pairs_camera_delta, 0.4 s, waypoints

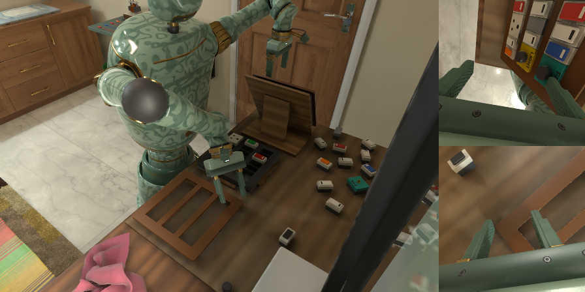R 40 146 862, 25 97 6, -92 26 -30, 57. L 218 -291 1117, 1 77 64, -59 52 -62, 110. Base. Camera 740, -1 -77 -64

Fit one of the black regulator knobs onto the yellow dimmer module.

R: position x=-13 y=+74 z=-125 rotation rx=+18.8 ry=-5.2 rz=+5.9 | L: position x=+0 y=+0 z=+0 rotation rx=+0.0 ry=+0.0 rz=+0.0 | base forward=+0 left=+0 turn_left=+0.0
